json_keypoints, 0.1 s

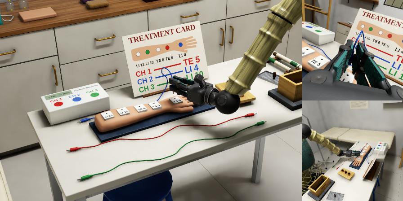R 873 -76 118, 100 -5 -3, -5 -100 0, 10. Camera 24 1071 885, 56 -66 -51, -78 -63 -3
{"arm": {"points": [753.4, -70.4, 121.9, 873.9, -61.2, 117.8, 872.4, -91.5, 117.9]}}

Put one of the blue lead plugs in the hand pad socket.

{"arm": {"points": [751.8, -59.6, 112.7, 872.3, -60.3, 112.2, 870.5, -80.3, 112.3]}}
